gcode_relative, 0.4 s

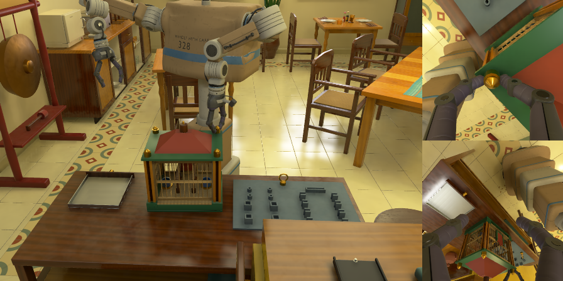R 325 -304 359, 7 24 -97, -96 26 0, 69, tips 0 -43 146, 0 42 147. L 329 213 249, 0 1 -100, 99 -14 0, 18, tips 0 17 145, 0 -18 146. Base. Camera 1432 790 854, -78 -42 -47, -47 88 -1

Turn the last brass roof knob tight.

T1 G91 G1 X0.0 Y0.0 Z0.0 A0.0 B0.0 C0.0 S69.3
T2 G91 G1 X-0.9 Y0.1 Z-0.2 A-0.2 B0.2 C-47.4 S3.2
